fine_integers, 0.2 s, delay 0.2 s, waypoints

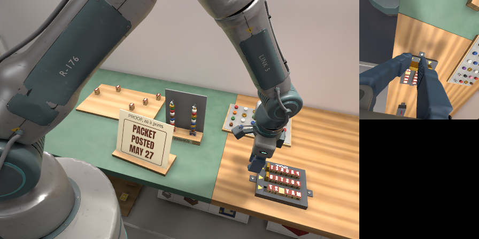R 235 -517 122, 13 -3 -99, 95 -29 13, 18. Base. Camera -249 -298 686, 76 0 -65, 2 -100 2
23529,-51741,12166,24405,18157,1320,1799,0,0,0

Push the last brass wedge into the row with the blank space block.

22309,-55225,7042,24299,18106,1286,1402,39,-62,-2
